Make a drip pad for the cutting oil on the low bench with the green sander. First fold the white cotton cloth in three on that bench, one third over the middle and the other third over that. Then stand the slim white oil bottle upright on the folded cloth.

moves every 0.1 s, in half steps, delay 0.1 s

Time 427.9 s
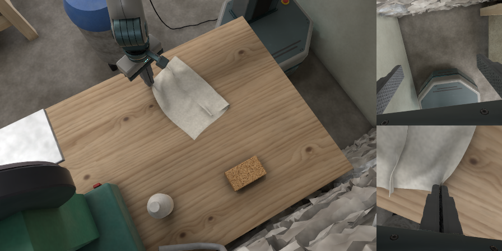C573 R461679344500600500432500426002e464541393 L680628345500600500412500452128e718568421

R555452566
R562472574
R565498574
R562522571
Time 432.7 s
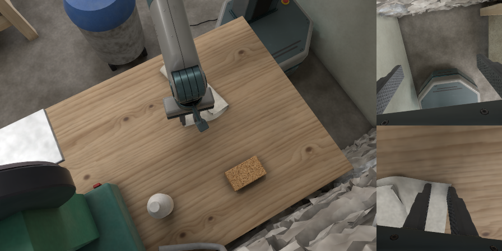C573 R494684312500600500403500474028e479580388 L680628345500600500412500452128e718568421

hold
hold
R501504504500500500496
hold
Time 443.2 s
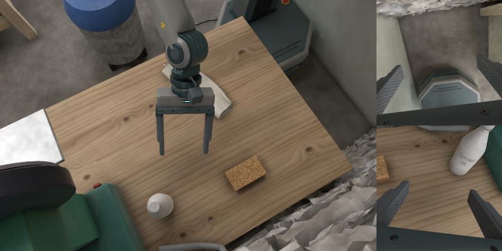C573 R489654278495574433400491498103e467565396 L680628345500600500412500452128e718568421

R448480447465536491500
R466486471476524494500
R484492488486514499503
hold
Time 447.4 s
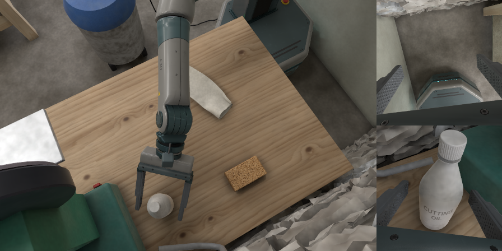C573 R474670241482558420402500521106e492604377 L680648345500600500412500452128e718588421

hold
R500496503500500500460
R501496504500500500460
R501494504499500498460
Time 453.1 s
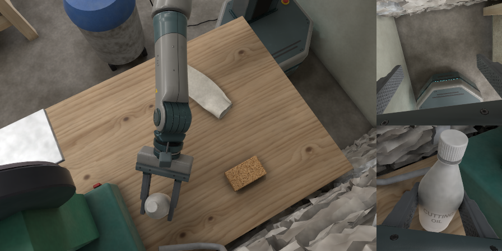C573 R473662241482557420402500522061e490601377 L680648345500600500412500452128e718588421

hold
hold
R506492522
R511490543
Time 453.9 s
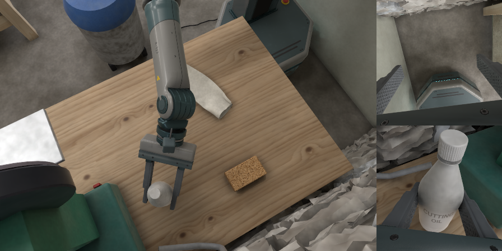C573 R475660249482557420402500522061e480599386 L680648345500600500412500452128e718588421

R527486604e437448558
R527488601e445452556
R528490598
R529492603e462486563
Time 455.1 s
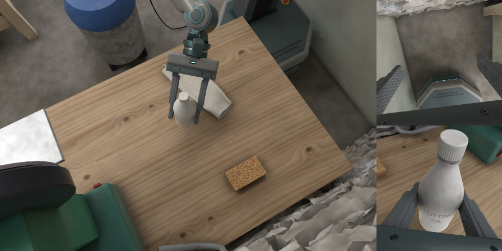C573 R491658306482557420402500522061e459597430 L680648345500600500412500452128e718588421

R528514627e506532607
R527514609e509528593
R521510585e508518573
R516508563e508512554
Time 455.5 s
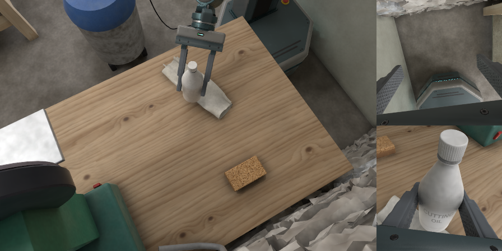C573 R495660327482557420402500522061e459602448 L680648345500600500412500452128e718588421

R509504540e504506531
hold
hold
hold
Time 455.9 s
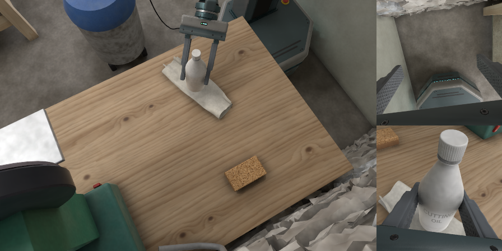C573 R497661335482557420402500522061e460604456 L680648345500600500412500452128e718588421

hold
hold
hold
R500498500
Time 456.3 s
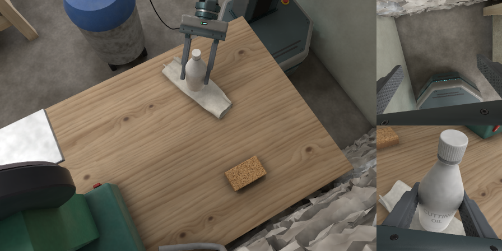C573 R497662335482557420402500522061e460604456 L680648345500600500412500452128e718588421

hold
hold
hold
R500510503
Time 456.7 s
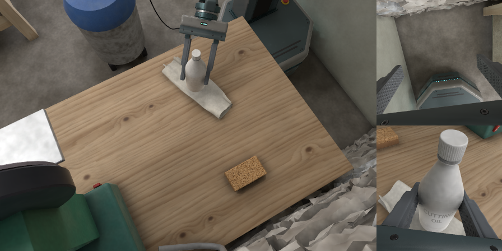C573 R497662335482557420402500522061e460604456 L680648345500600500412500452128e718588421

R500522503
R500532503
R501534502
R501528502
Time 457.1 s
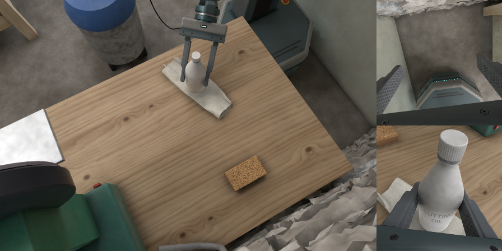C573 R497665335482557420402500522061e461606456 L680648345500600500412500452128e718588421

R501522502
hold
hold
hold
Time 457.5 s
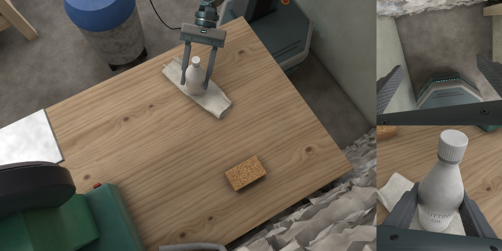C573 R497669335482557420402500522061e463610457 L680648345500600500412500452128e718588421

hold
R500502503500500500540
R500502503500500500540
R501500502500500500533
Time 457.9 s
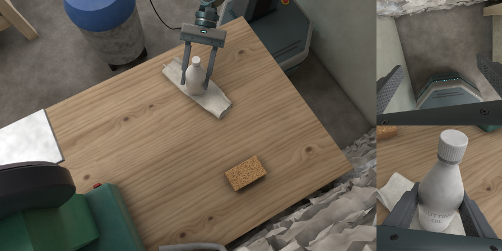C573 R497670335482557420402500522072e463610457 L680648345500600500412500452128e718588421

R501496502
hold
hold
R500494503
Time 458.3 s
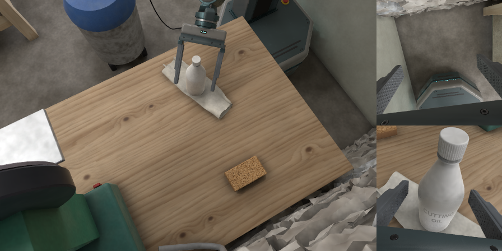C573 R497670335482557420402500522105e463610457 L680648345500600500412500452128e718588421

R500478503e491482492
R500458503e482470489
R501432502e474454486
R501412502e480464496
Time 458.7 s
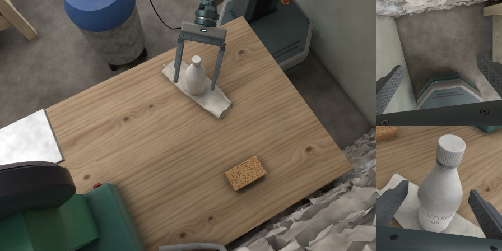C573 R497667335482557420402500522105e462608456 L680648345500600500412500452128e718588421

R501394502e494486511
R500384503e508512522
R500378503e517530520
R501378502e523542511
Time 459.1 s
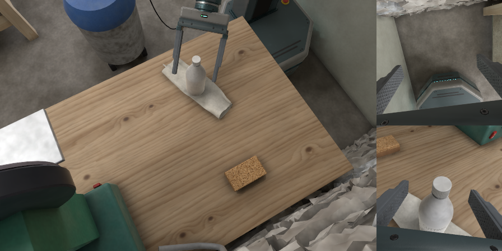C573 R497652335482558420402500522105e460604458 L680648345500600500412500452128e718588421

R500384503e519534497
R501390502e504512480
R500404503e500506476
R500422503e503510476
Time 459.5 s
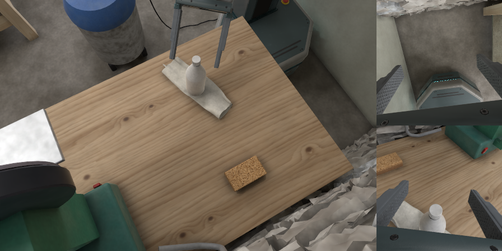C573 R497632335482557420402500522105e463608458 L680648345500600500412500452128e718588421

R500450503e505514482
hold
R501490502
R501494502
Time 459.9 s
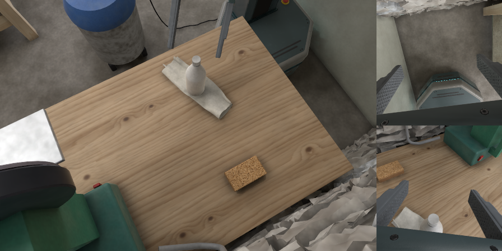C573 R497623335482557420402500522105e463610456 L680648345500600500412500452128e718588421

hold
hold
hold
hold
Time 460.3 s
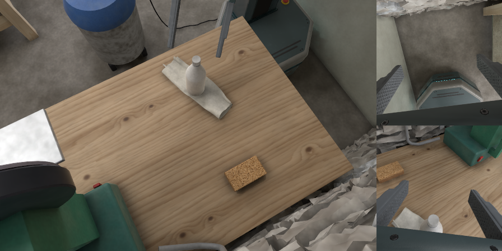C573 R497622335482557420402500522105e463610455 L680648345500600500412500452128e718588421

hold
hold
hold
hold
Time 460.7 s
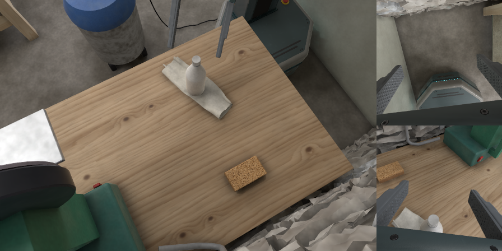C573 R497622335482557420402500522105e463610455 L680648345500600500412500452128e718588421

done
